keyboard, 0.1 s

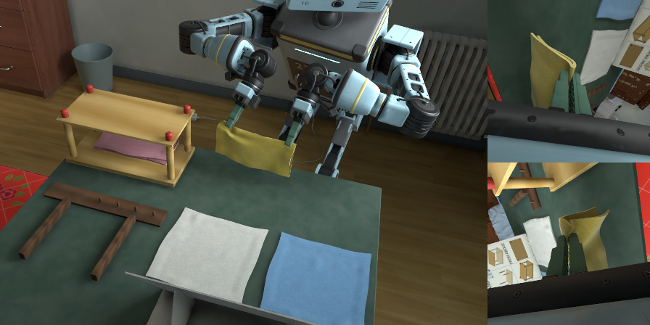R 14 830 1157, -44 72 -54, 25 67 70, 4. L 191 830 1082, -33 74 -58, -26 -67 -70, 4. Base. Camera 981, 4 65 76, 100 -7 0

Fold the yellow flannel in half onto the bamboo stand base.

R> d2 w4 k3 j2 x4 L> d2 w3 k3 j1 x4
